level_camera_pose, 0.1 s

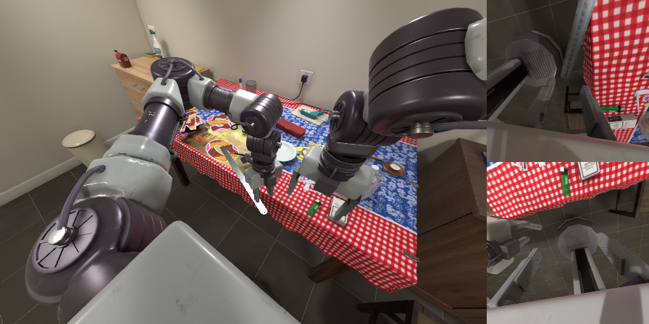R 169 351 195, 0 100 0, 81 0 -59, 104. L 70 498 293, 7 99 -14, 88 0 47, 44. Camera 568, 0 74 68, 100 0 0
R542588299500600500581500441104 L517625323507599486588500547044

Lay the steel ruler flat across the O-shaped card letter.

L517632323507599486588500547044
